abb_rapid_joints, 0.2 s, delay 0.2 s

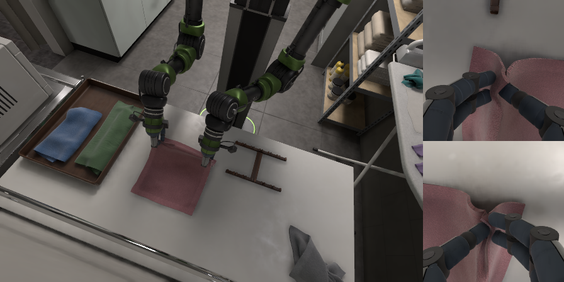R joints -2 3 109 6 -73 170, 539 -193 932, -1 -1 -100, -98 -21 1, 0, tips 0 -13 144, 12 3 146, -12 4 146. L joints -28 11 99 -18 -74 -153, 543 7 932, -1 0 -100, 100 -2 -1, 3, tips 0 14 144, 12 -6 147, -12 -7 146. Torso joints 694. Base. Camera 859 59 1628, -48 -8 -87, -32 94 9
T_ROB_R: MoveAbsJ [-2.3,3.2,108.8,6.2,-73.0,170.3], vmax, fine, tool0;
T_ROB_R: g_MoveTo 0.0;
T_ROB_R: Set_thumb [0.0,-12.7,144.4];
T_ROB_R: Set_index [11.5,3.0,146.1];
T_ROB_R: Set_middle [-11.5,3.8,146.4];
T_ROB_L: MoveAbsJ [-28.4,11.3,98.5,-17.6,-73.9,-153.4], vmax, fine, tool0;
T_ROB_L: g_MoveTo 3.0;
T_ROB_L: Set_thumb [0.0,13.6,143.8];
T_ROB_L: Set_index [11.5,-5.8,146.8];
T_ROB_L: Set_middle [-11.5,-7.3,146.0];
Set_torso [694.3];
Set_base [0.0,0.0,0.0];

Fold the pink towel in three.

T_ROB_R: MoveAbsJ [-1.6,5.5,116.8,6.7,-83.0,170.4], vmax, fine, tool0;
T_ROB_R: Set_thumb [0.0,0.8,138.5];
T_ROB_R: Set_index [11.5,-7.6,141.2];
T_ROB_R: Set_middle [-11.5,-7.5,141.0];
T_ROB_L: MoveAbsJ [-29.7,13.4,106.3,-18.6,-83.7,-154.4], vmax, fine, tool0;
T_ROB_L: g_MoveTo 0.0;
T_ROB_L: Set_thumb [0.0,1.0,138.7];
T_ROB_L: Set_index [11.5,6.7,141.1];
T_ROB_L: Set_middle [-11.5,2.2,141.8];
Set_base [-0.1,-0.2,0.0];
